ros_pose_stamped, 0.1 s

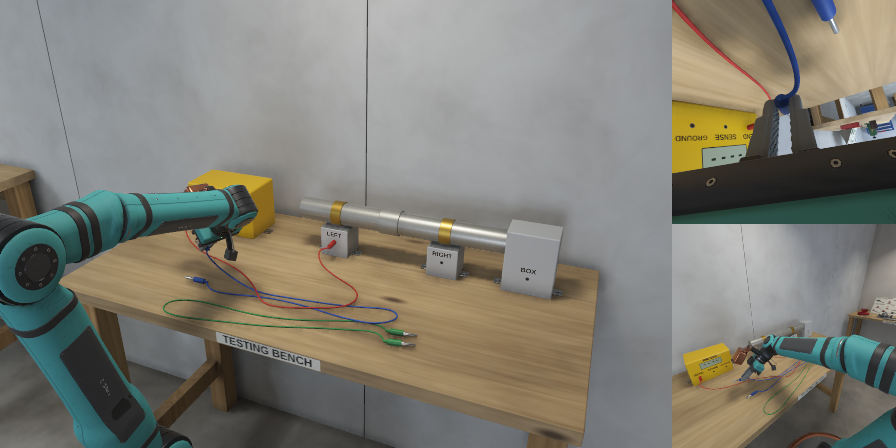R 504 18 79, 43 57 -70, -79 61 1, 13. Camera -767 -556 761, 89 16 -42, 17 -99 -1
pose: {position: {x: 0.5040, y: 0.0179, z: 0.0794}, orientation: {x: -0.407, y: 0.826, z: 0.175, w: 0.348}}
gripper: {position: 0.0125}

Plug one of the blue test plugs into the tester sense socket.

pose: {position: {x: 0.5249, y: 0.0310, z: 0.0923}, orientation: {x: -0.315, y: 0.864, z: 0.135, w: 0.368}}
gripper: {position: 0.0002}
